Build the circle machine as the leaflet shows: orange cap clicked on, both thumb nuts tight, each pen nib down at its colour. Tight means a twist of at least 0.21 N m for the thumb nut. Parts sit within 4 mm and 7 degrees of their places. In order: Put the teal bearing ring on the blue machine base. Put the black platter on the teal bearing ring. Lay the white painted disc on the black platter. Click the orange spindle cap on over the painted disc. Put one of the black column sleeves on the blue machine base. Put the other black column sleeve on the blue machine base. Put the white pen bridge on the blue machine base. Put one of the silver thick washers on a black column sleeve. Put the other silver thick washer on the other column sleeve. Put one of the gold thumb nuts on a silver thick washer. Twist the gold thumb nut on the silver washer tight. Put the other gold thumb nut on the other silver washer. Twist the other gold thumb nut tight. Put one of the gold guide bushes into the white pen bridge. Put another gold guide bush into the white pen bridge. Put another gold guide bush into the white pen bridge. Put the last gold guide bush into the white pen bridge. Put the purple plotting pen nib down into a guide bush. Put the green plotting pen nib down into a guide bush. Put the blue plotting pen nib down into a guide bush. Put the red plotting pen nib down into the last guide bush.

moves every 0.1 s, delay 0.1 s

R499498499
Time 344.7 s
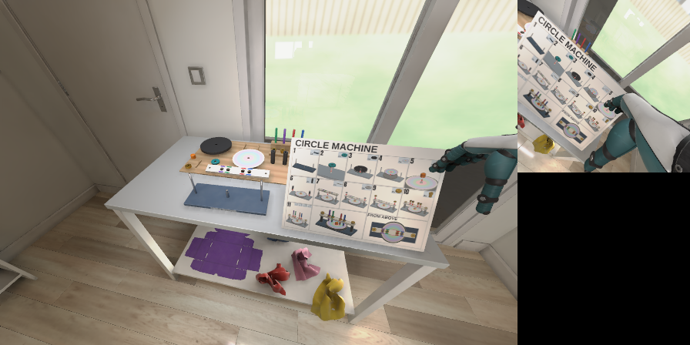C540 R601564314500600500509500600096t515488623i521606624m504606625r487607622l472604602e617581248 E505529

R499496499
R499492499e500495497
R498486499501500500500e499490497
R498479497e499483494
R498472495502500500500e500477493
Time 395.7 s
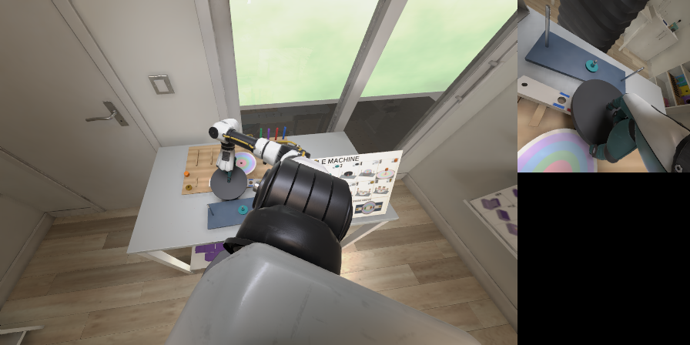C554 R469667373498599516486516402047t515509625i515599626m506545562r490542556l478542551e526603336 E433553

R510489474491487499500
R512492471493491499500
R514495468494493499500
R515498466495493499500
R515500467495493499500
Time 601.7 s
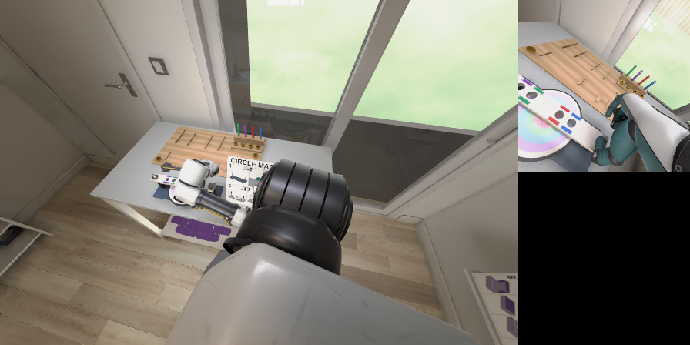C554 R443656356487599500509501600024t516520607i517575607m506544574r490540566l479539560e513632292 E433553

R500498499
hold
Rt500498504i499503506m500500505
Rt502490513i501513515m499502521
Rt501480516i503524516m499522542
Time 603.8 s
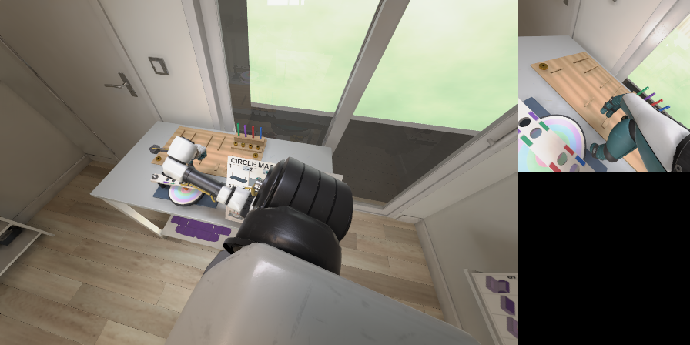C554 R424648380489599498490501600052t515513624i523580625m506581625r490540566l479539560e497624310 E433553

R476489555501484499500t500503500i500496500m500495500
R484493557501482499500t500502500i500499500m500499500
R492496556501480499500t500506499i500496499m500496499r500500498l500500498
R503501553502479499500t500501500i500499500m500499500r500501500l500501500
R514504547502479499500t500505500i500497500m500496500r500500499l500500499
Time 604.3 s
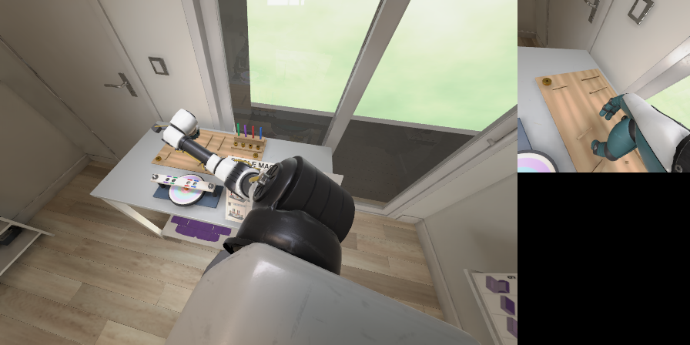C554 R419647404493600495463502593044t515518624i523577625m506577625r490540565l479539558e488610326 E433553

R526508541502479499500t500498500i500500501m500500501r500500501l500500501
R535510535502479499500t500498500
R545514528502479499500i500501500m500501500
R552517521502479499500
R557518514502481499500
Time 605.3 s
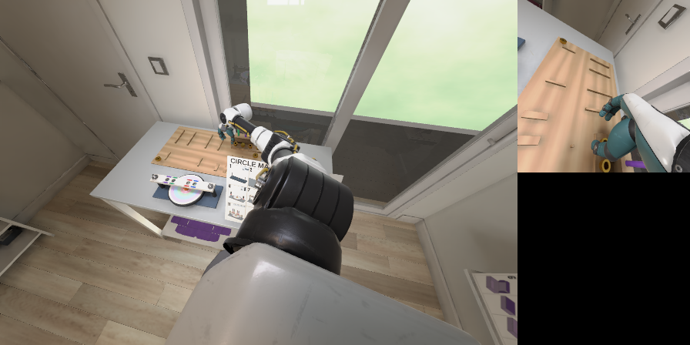C554 R464663423500600498417501556046t515516624i523577625m506577625r490540566l479539559e522597341 E433553

R559516489501490500500
R558516486501491500500
R554515484500492500500
R549514483500493499500
R534514486500494499500
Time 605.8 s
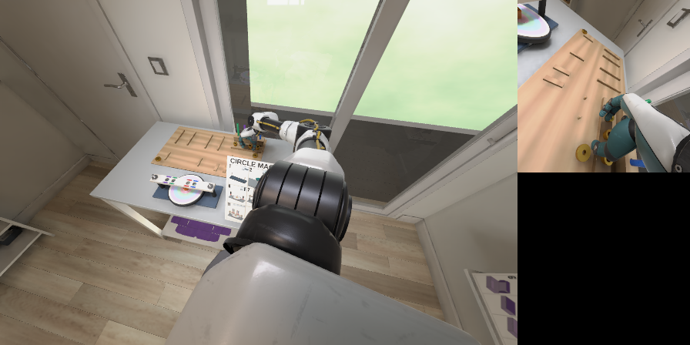C554 R492672417500600500409500542046t515516624i523577625m506577625r490540566l479539559e541587342 E433553

R518513490500496500500
R505509494
hold
R499499498
hold
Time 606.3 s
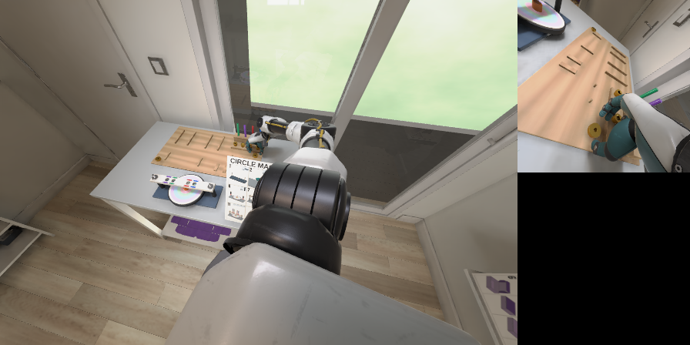C554 R496676415500600500408500539046t515516624i523577625m506577625r490540566l479539559e542587342 E433553

hold
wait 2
R500497498
R500496497
hold
hold
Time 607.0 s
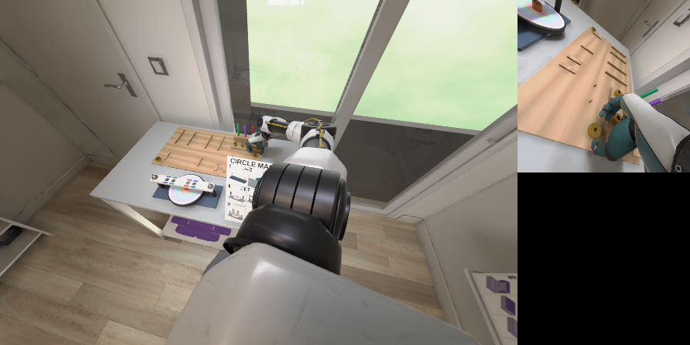C554 R496676415500600500408500539046t515516624i523577625m506577625r490540566l479539559e542587342 E433553

hold
R500506498500499500500
R499513498
R498516497
R498512498
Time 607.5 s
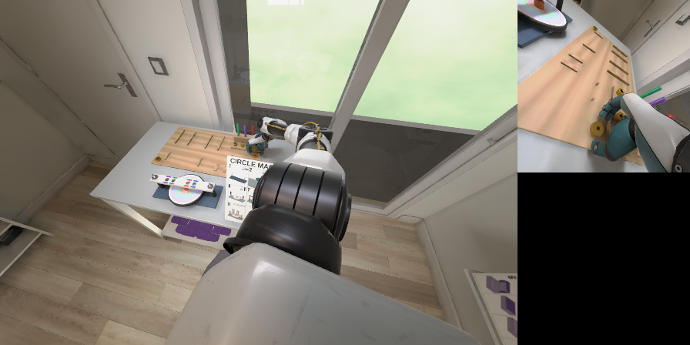C554 R496681415500600500408500539046t515516624i523577625m506577625r490540566l479539559e538592341 E433553

R500506498
hold
hold
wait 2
Rt500506500i500494500m500494500
Rt500512500i500488500m500488500
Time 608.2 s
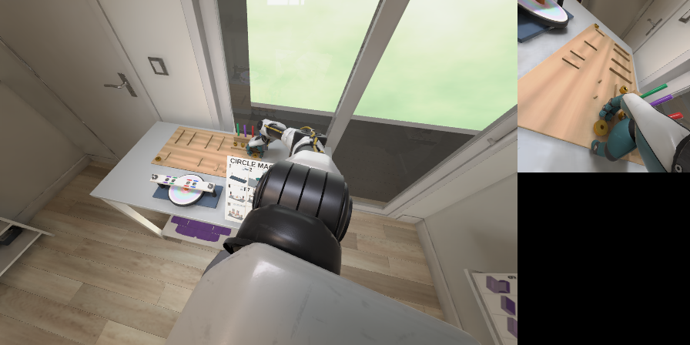C554 R496682415500600500408500539045t515516624i523577625m506577625r490540566l479539559e536593340 E433553

Rt500512500i500488500m500488500
Rt500502500i500499500m500499500
Rt501507498i500497498m500497498r500500498l500500499
Rt501515496i499493498m500494497r500500497l501500497
R498496498t502521494i499489497m500489496r500500497
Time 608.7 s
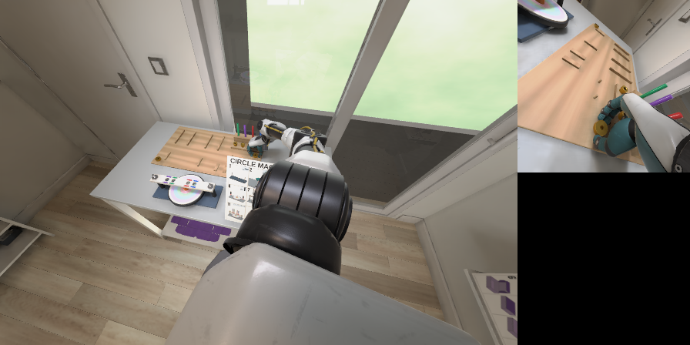C554 R496682415500600500408500539023t515528624i524567625m506566624r490540564l479539558e536593340 E433553

R492488500500501499500r500500497l501501497
R483478503500502499500i499489497r500500497
R469471508500503500500r500500497l500500498
R457470511500504500500r500500497l500500498
R449472511500505500500l500500498
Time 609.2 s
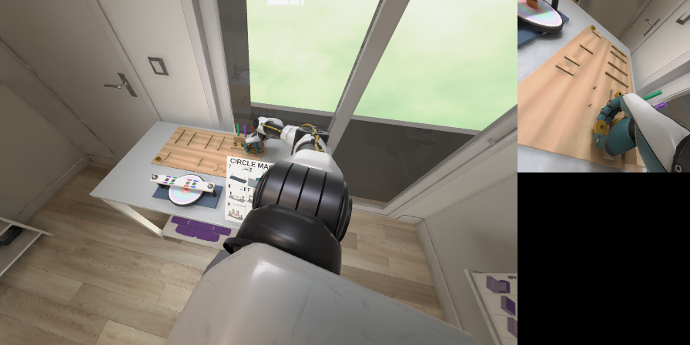C554 R488675418500600500409500541021t515529624i524565625m506565624r490540560l479540555e534592341 E433553

R446472510501505500500r500501497l500501498
R445473508501505500500
R445473506501505500500
R445474502500506500500i498491498r499501499l500501498
R445474499500506500500
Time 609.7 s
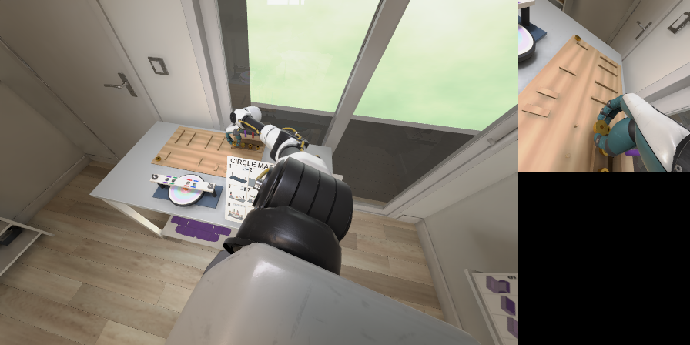C554 R460662422500600500413500550021t515529624i524565625m506565624r490541557l478541552e517598341 E433553

R445476495500506500500
R445477491501506500500m500492497r500502499
R446478485501507500500
R447478479501507500500
R452480471500507500500
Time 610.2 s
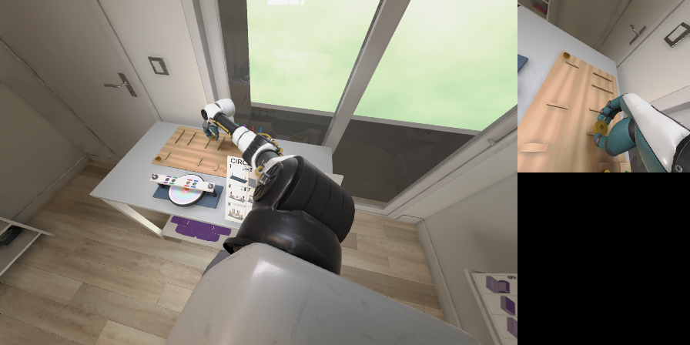C554 R436653419500600500418500558022t515529624i524566625m507565624r490543556l478542551e498601338 E433553

R457482463500508500500
R467487454500508500500
R477490446501508500500t502517495m499492498
R490494442500508500500
R501497441500507500500
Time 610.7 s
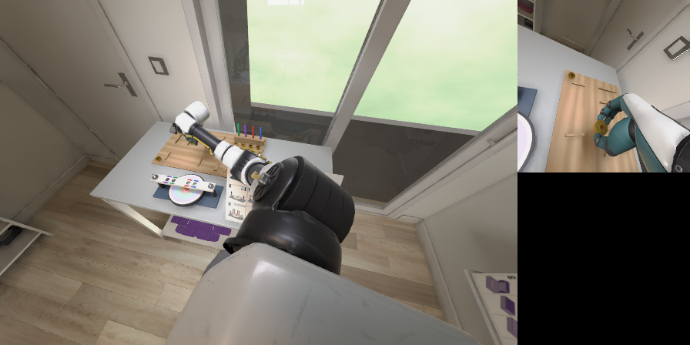C554 R419646397500600500428500569022t515529624i524566625m506565625r490543556l478542551e496612327 E433553

R512500441499506500500m500493497
R519502442499505500500t502516495i499491497
R527503445499504500500
R531504447500504499500m500494498
R536504450500503499500
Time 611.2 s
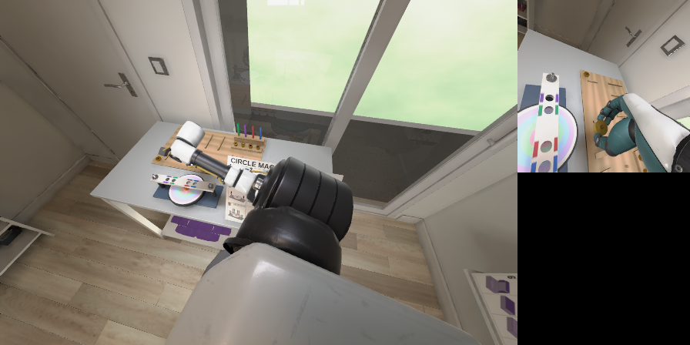C554 R428647371500600501434499575021t515529624i524565625m506565625r490543556l478542551e512623315 E433553

R538504453499503499500
R540505458499503499500t502517495m500493498
R538505464499503499500
R528507475
R517507486499501500500
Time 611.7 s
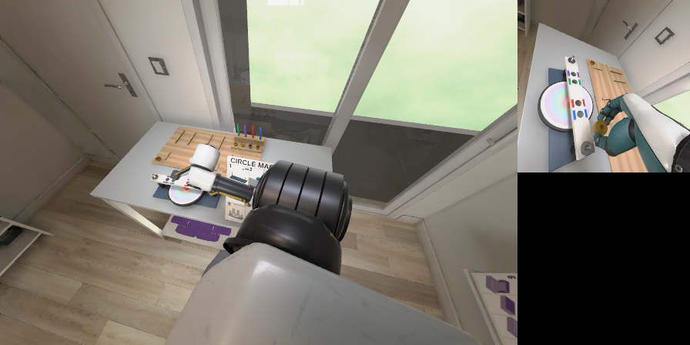C554 R444650353500600501439500579021t515529624i524566625m506565625r490543556l478542551e532625306 E433553

R507507494
R501505497
R499503499500500499500t501516495m500493497
hold
hold
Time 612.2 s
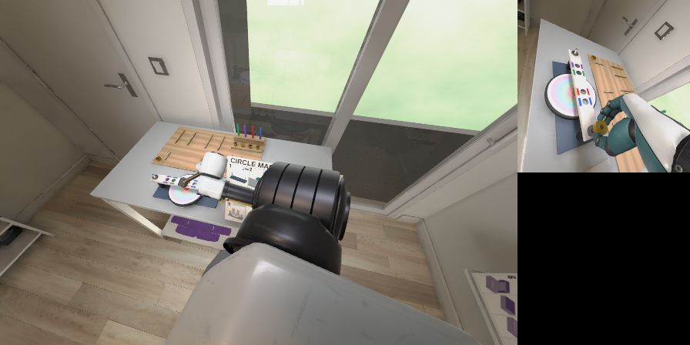C554 R447653351500600500439500579021t515529624i524565625m506565625r490543556l478542551e535626304 E433553

R499499499
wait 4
R499499499
R499500500
hold
hold
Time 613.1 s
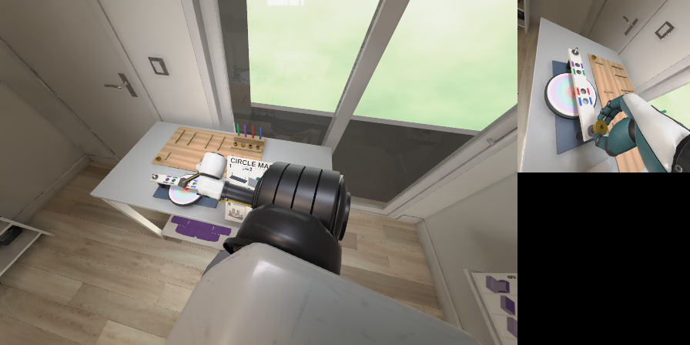C554 R447653351500600500439500579021t515529624i524565625m506565625r490543556l478542551e534626304 E433553

hold
R499499499
R499501500
R499503500
R499504500500501500500
R500505499
R500505499
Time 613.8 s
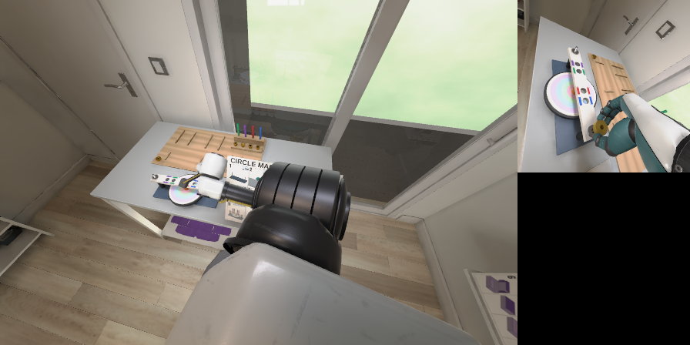C554 R447655352500600500440500580021t515529624i524565625m506565625r490543556l478542551e534626303 E433553

R500505499
R499505499
R499505499
R499504499
hold
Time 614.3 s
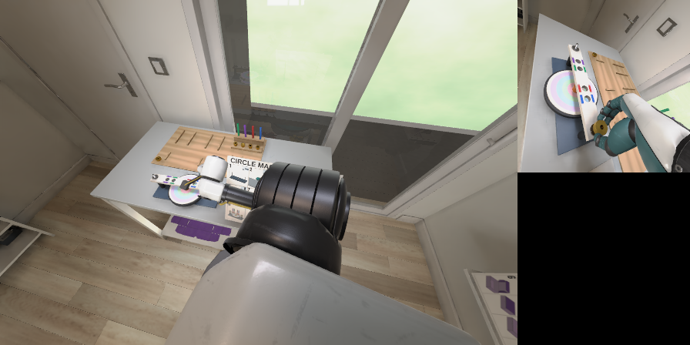C554 R447658352500600500440500580021t515528624i524565625m506565625r490543556l478542551e534627301 E433553

Rt502517495
Rt502518494i498491497m500492497
hold
Rt501510498i499495499m500496499
Rt500501500i500499500m500499500
Rt500498500i500502500m500502500
Rt500497500i500504500m500504500
Rt500491500i500510500m500510500r500499502l500499501
Rt500478500i500522500m500522500r500498504l500499503
Rt500475500i500524500m500524500r500497505l501498506
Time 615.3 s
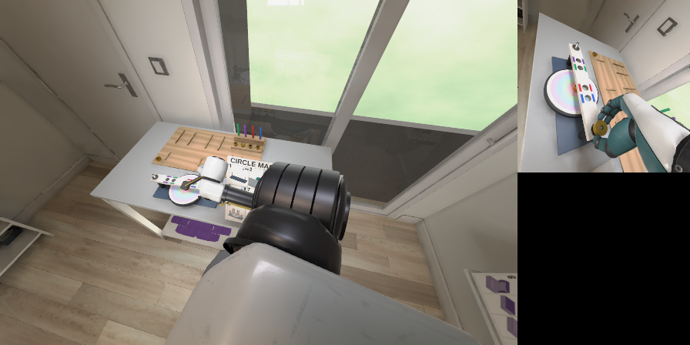C554 R447658352500600500440500580036t515521624i524573625m506573625r490542557l478541551e534627301 E433553

Rt500482500r500499506
Rm500508500l500499502
Rr500500504l500500502
Rr500500502
Rr500500502
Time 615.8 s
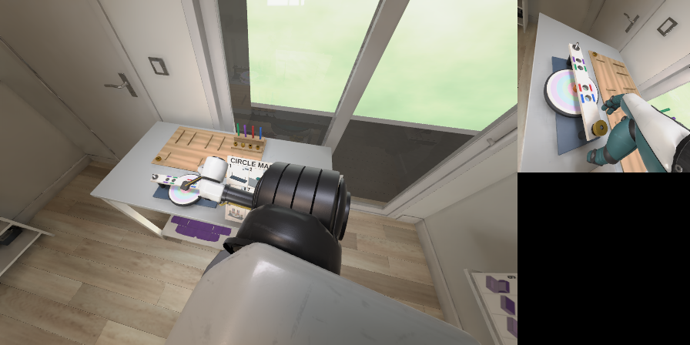C554 R447658352500600500440500580080t515499624i524594625m506594625r490540565l478539558e534627301 E433553

R497499502l500500502
R492499508
R487499513
R483499514l501500501
R483499510
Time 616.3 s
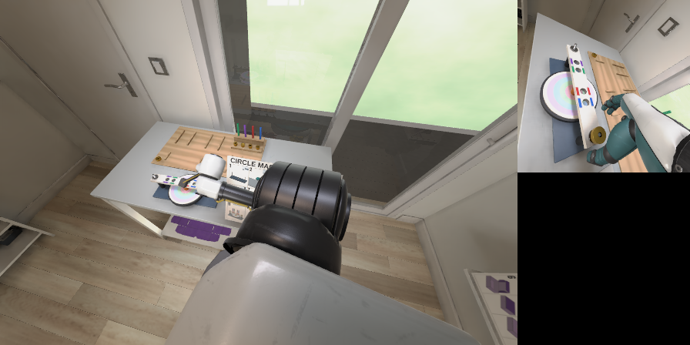C554 R442658356500600500440500580080t515499624i524594625m506594625r490541566l479539559e529627304 E433553

R485499505
R487498503
R486498505t501506501
R487498508t501508501
R490498513t499509501
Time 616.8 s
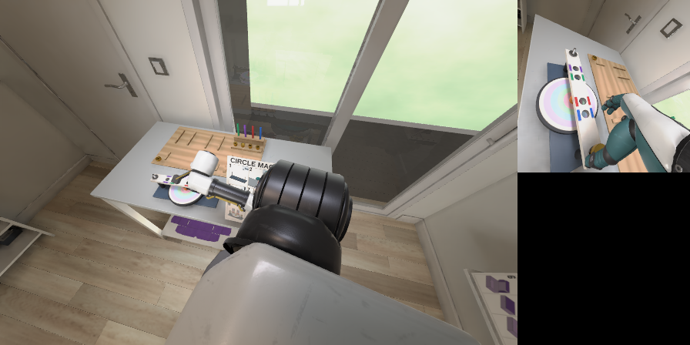C554 R437658359500600500440501580084t519494624i524594625m506594625r490541566l479539560e521628304 E433553

R496498515t497510501
R502498515t495509501
R508499512t493507501
R513500509t490504500
R515500503t492500500
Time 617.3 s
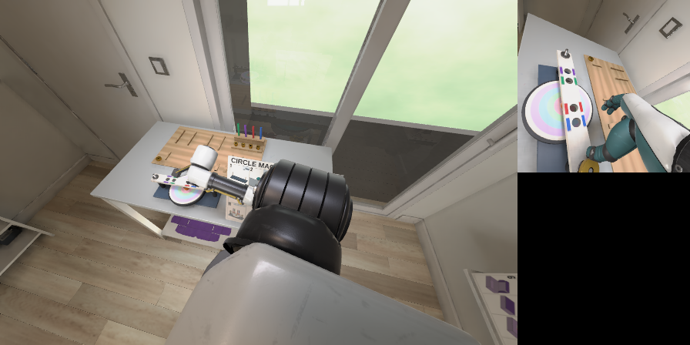C554 R439658365500600500440501580072t514507625i524594625m506594625r490541566l479539560e523626309 E433553

R515498496t495497499
R512498490t498495499
R508498486t501493499
R503499485t503492500
R497499484t506491500
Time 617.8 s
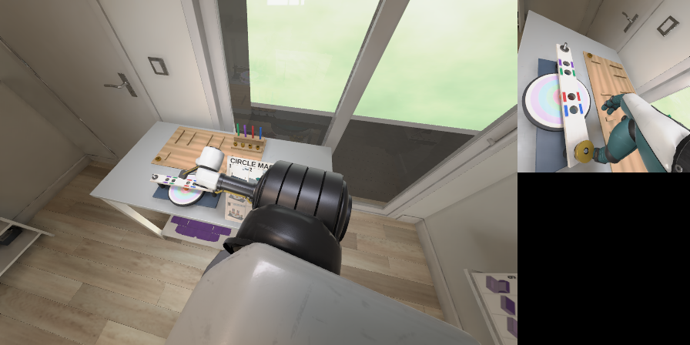C554 R443658361501600500440500580075t507504624i524594625m506594625r490541566l479539560e530625308 E433553

R492499486t509492500
R486499489500500501500t511495500
R483499495t512500501
R483498501t510503501
R485498508t506506501
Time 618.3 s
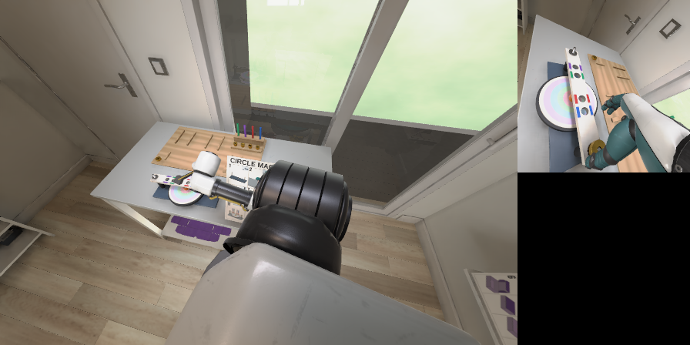C554 R438658358500600500439500579085t519493624i524594625m506594625r490541566l479539560e523628304 E433553

R490499512t502506501
R496499514t499505501
R502498513t496504501
R508499511t494503500
R512499507
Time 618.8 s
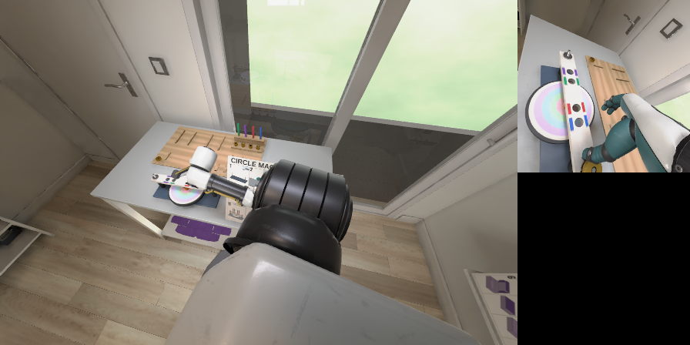C554 R437658364499600500440500580076t524503625i524594625m506594625r490541566l479539560e522626308 E433553

R515500503t491499499
R516500497t489496499
R515500491t489492499
R511500485t491488499
R505499482t497487499
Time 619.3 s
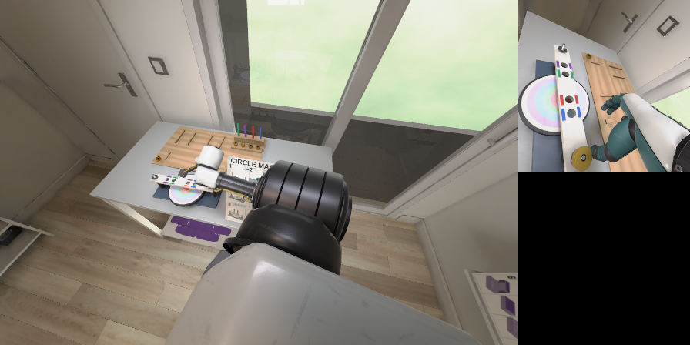C554 R443658363500600500440500580073t509506624i524594625m506594625r490541566l479539560e530624309 E433553

R498499482t501488499
R492499485t505493499
R487499490t506497500
R485499496t507501500
R484499501t507504501
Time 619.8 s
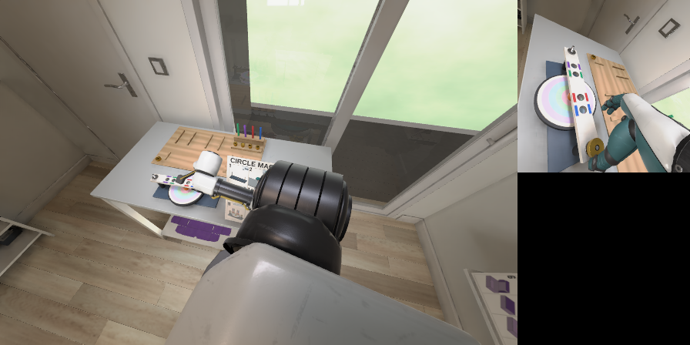C554 R440659358500600500439500580088t511491623i524594625m506594625r490541566l479539560e525628304 E433553

R486499507t506506501
R490498512t503508501
R496498515t499508501
R502499515t496507501
R508499512t493505501
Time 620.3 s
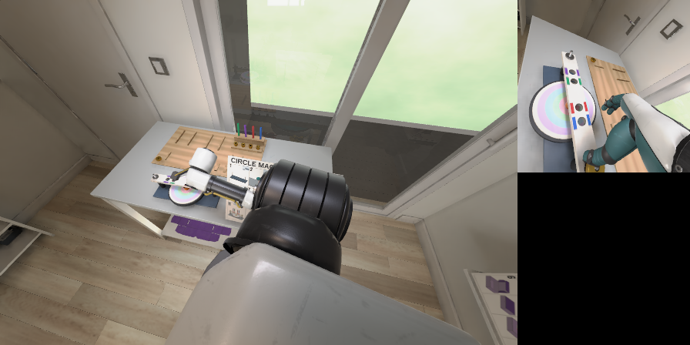C554 R436658363499600500440500580080t523498624i524594625m506594625r490541566l479539560e521627307 E433553

R513500508t491504501
R516500503t489501500
R516500497t490497499
R514500491t491493499
R510499486t495490499
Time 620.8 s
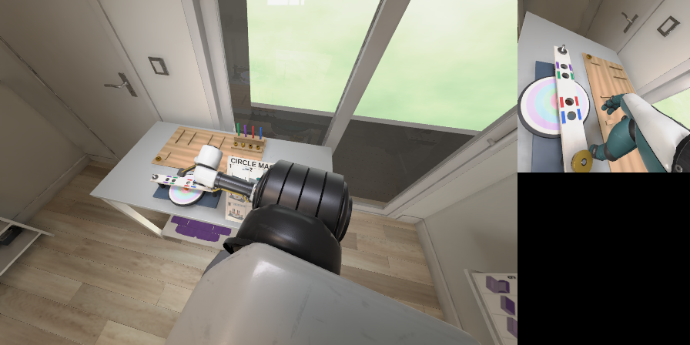C554 R442659363500600500440500580071t509508625i524594625m506594625r490541566l479539560e528624310 E433553

R505499483t499488499
R498499483t503489499
R492499485t506492499
R487499490t509495500
R485499495t509500500
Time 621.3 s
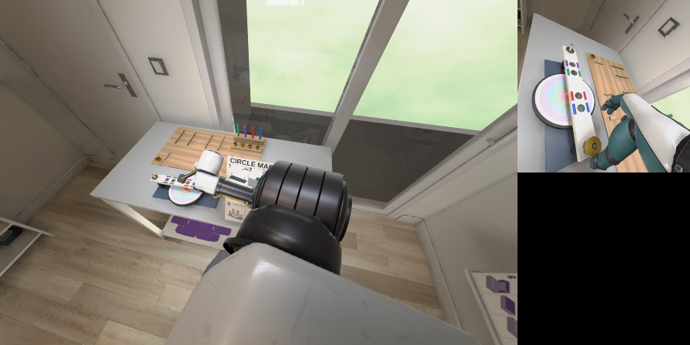C554 R440659358500600500439500579087t511492623i524594625m506594625r490541566l479539560e527627305 E433553

R484499502t508503501
R486499507t506506501
R490499512t503507501
R496499514t499507501
R502498514t496506501
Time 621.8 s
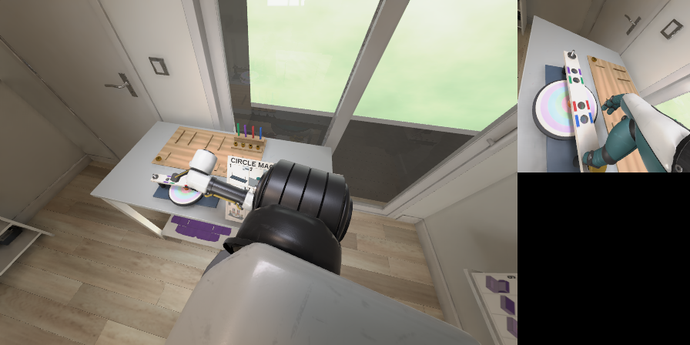C554 R436659362500600500440500580081t523498624i524594625m506594625r490541566l479539560e521628305 E433553

R508499512t494505501
R513499508t492504501
R516500503t490501500
R516500497t489497499
R514500491t490493498
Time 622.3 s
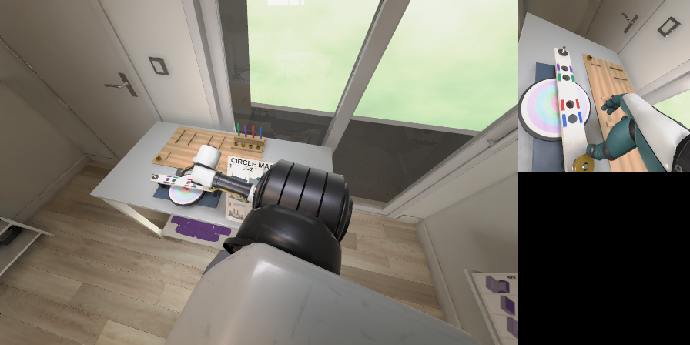C554 R441659365500600500440500580069t516509625i524594625m506594625r490541566l479539560e527625310 E433553

R510500486t493489498
R505499483t498487498
R498499482t502488499
R493499485t506490500
R487499489t509494500
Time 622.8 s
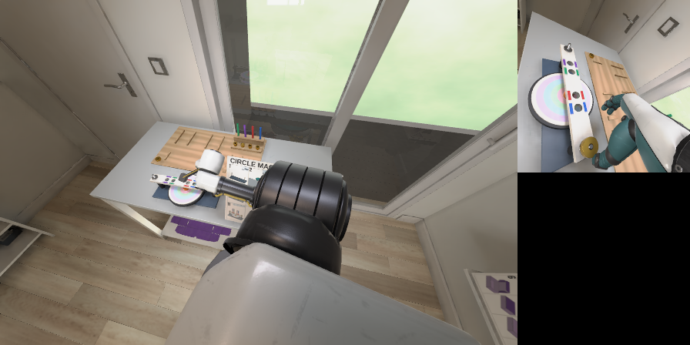C554 R442659359500600500439500579084t507495623i524594625m506594625r490541566l479539560e528626305 E433553

R485499495t509499501
R484499501t508503501
R486499507t506506502
R490499512t503507501
R496499514t499508501
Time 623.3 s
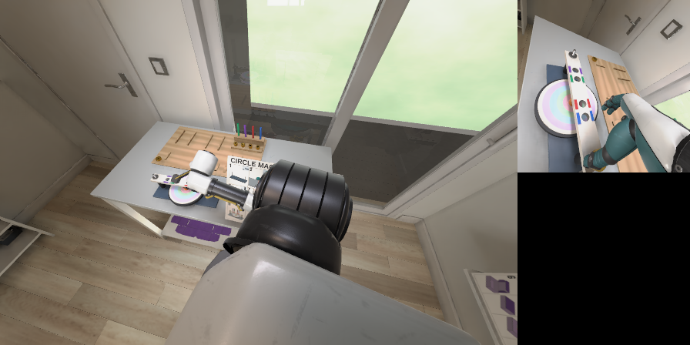C554 R436659361500600500440500580084t521495624i524594625m506594625r490541566l479539560e521628304 E433553

R503498514t497508501
R506499511t494506501
hold
Rt490501500
Rt492498499
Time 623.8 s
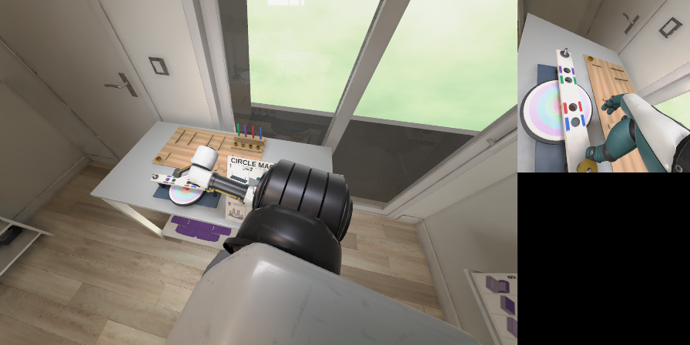C554 R437659364500600500440500580074t517504625i524594625m506594625r490541566l479539560e522626308 E433553

Rt493497499
R501499498t494495499
R506499500t496494499
R511499501t497492499
R515499498t497491499
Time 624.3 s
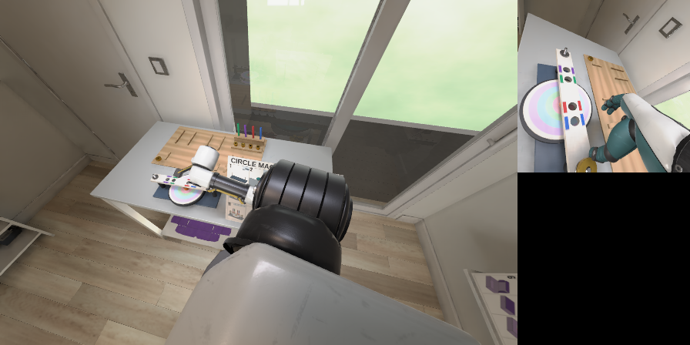C554 R439659365500600500440500580073t513506625i524594625m506594625r490541566l479539560e525625309 E433553

R515499493t497489498
R512499488t499488498
R507499484t503488498
R500499483t505492499
R494499485t507496500
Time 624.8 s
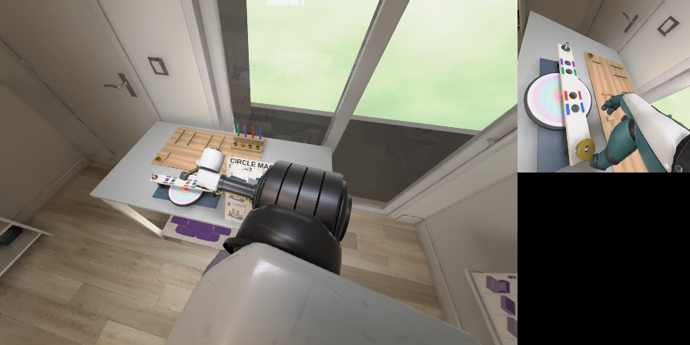C554 R443659360500600500439500579086t510493623i524594625m506594625r490541566l479539560e530625307 E433553

R489499490t506500501
R486499494t505502501
R486499499t503505501
R486498504t502507501
R490499509t500507501
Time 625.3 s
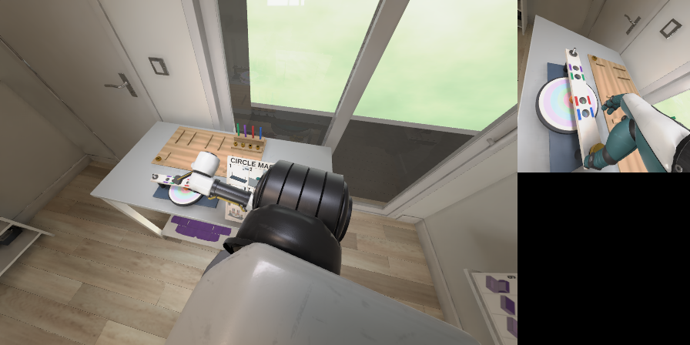C554 R437659359500600500440500580085t519494624i524594625m506594625r490541566l479539560e523628303 E433553

R493499513t498507501
R499499515t496507501
R505499514t494506501
R511499510t491504500
R515499506t489502500
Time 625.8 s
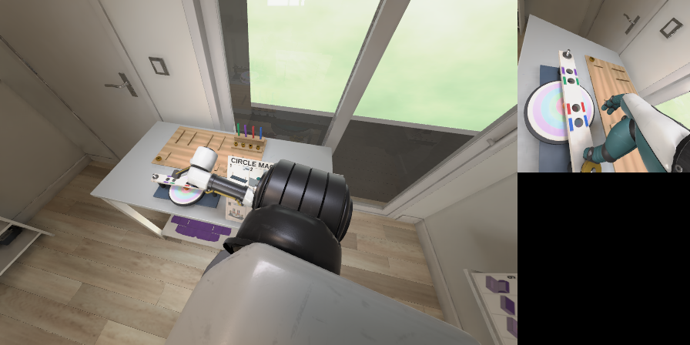C554 R438659365499600500440500580073t519505625i524594625m506594625r490541566l479539560e523626308 E433553

R516500500t490498499
R516500494t492495499
R512500488t495492499
R507498485t499491499
R500498484t502491499
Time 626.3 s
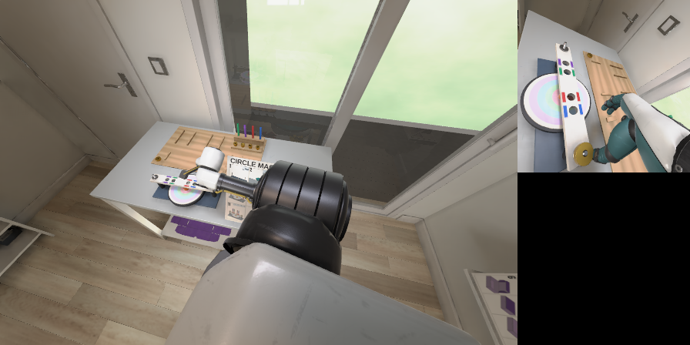C554 R443659361500600500439500580077t506502624i524594625m506594625r490541566l479539560e530625308 E433553

R495499484t506492499
R489499488t508496500
R486499493t509500501
R484499499t510502501
R484498505t509505501
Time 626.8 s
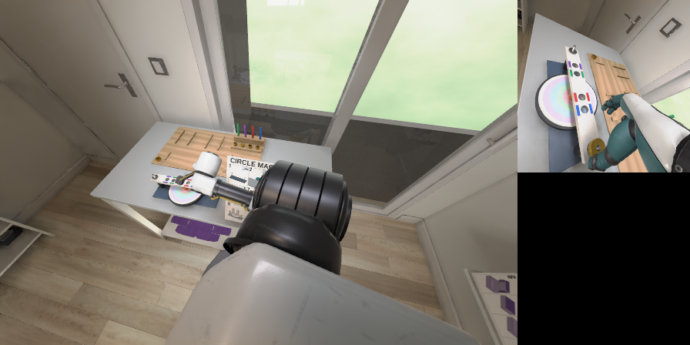C554 R439659358500600500439500579087t514492623i524594625m506594625r490541566l479539560e524628303 E433553

R487499510t505507501
R492499514t500507501
R499499515t498506501
R505498513t496505501
R510499509t493503500
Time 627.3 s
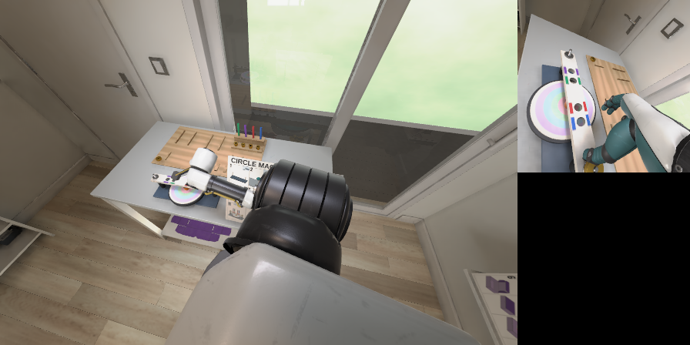C554 R437659363500600500440500580078t524501625i524594625m506594625r490541566l479539560e522627307 E433553

R514499506t491501500
R516500499t489498500
R516500494t490494499
R513500488t492491499
R508499484t496488498
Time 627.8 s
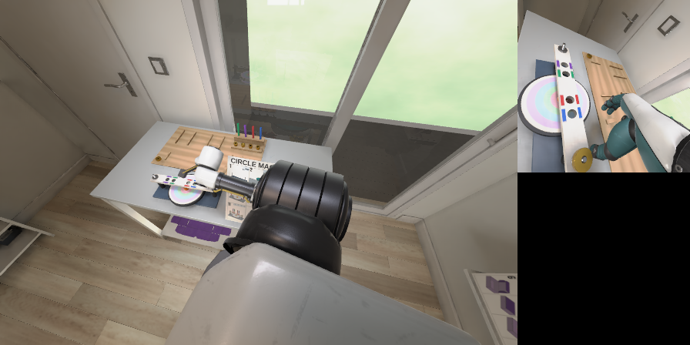C554 R443659363500600500440500580072t509506625i524594625m506594625r490541566l479539560e529624309 E433553

R501499482t500488499
R495499483t504490499
R489499488t507494500
R486499491t508498500
R488499490t508502501
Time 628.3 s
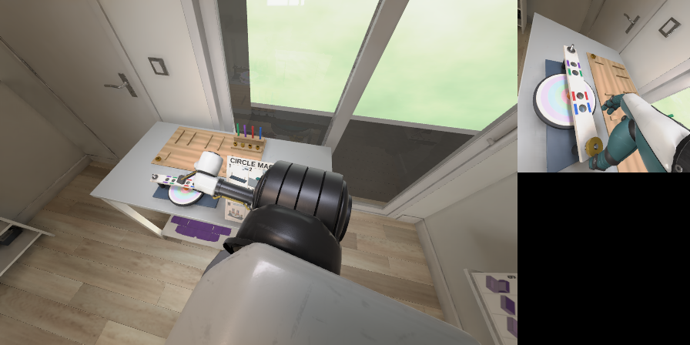C554 R440659357500600500439500579087t511492623i524594625m506594625r490541566l479539560e526628304 E433553

R492498487t508505501
R507499486t504506501
R521499486t500504501
R525499490t498503500
R517498493
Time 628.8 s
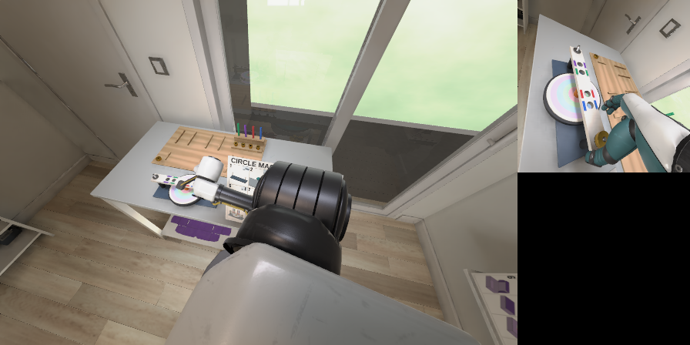C554 R446659352500600500439500580080t516499624i524594625m506594625r490541566l479539560e532628300 E433553

R507498497t499501500
R501499498
hold
hold
hold
